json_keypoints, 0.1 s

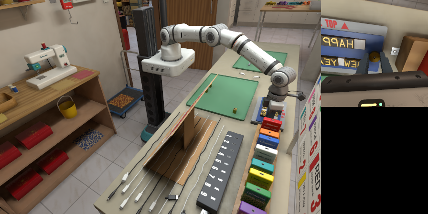R 756 -297 41, 1 -1 -100, 22 -98 1, 25. Base. Camera 706 -1102 642, -47 65 -59, 84 53 -9
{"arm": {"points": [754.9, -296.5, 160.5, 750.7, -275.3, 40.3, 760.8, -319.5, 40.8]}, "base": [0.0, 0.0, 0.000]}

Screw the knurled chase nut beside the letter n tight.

{"arm": {"points": [753.6, -297.3, 160.2, 759.7, -279.8, 40.1, 748.4, -315.3, 40.2]}, "base": [0.1, 0.0, 0.000]}
